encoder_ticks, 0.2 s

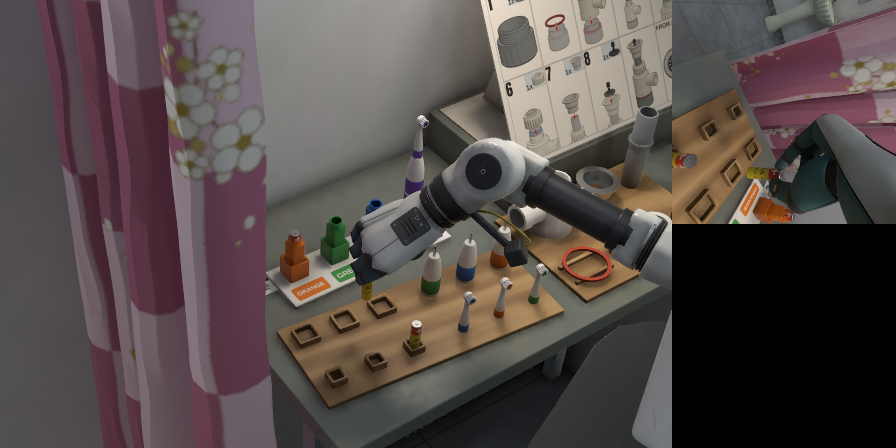R joints 6 27 92 -121 63 89, 485 -212 923, 52 -13 -85, 24 97 0, 2, tips 15 33 124, 17 56 126, 7 44 65, -10 41 57, -21 40 52. Torso joints 444. Base. Camera -25 711 1930, 39 -64 -66, -84 -55 4
2122,2355,3100,668,2760,3056,2,15,33,124,17,56,126,7,44,65,-10,41,57,-21,40,52,444,0,0,2048

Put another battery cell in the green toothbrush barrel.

2199,2376,3008,714,2782,2999,0,17,44,121,18,46,122,7,45,63,-10,42,56,-21,40,52,444,0,0,2048
